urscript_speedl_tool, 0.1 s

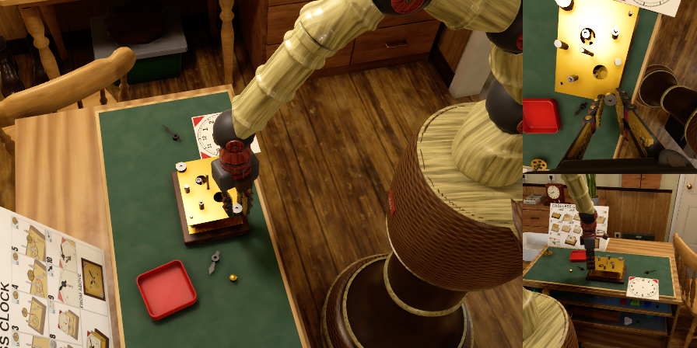R -29 1113 676, 0 100 0, 87 0 49, 23. Base. Camera 1220, 2 82 57, 100 -3 0

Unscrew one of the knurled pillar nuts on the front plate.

speedl(in_tool([0.003, 0.006, 0.000, 0.01, 0.03, -2.18]), a=5)
rq_move(191)
set_base([0.000, 0.000, 0.00])
